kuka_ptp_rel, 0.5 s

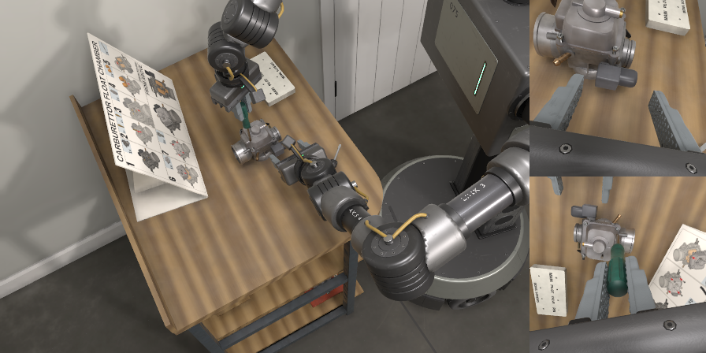R joints 126 0 -133 78 -55 44 -138, 595 -88 1023, 0 0 -100, 81 59 0, 18. L joints 88 23 -118 106 -7 -9 -95, 514 -50 861, 18 -80 -57, -97 -23 0, 68. Torso joints 672. Base. Camera 623 654 1989, -3 -50 -86, -96 26 -12

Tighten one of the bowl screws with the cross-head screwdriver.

R: PTP_REL {A1 0.17, A2 -0.04, A3 0.02, A4 -0.03, A5 -0.08, A6 0.17, A7 -0.03}
R: GRIP(1.5)
L: PTP_REL {A1 -1.18, A2 -4.30, A3 -0.97, A4 -3.92, A5 1.05, A6 -0.81, A7 0.96}
L: GRIP(58.5)
SET_torso({t1 -1.5})
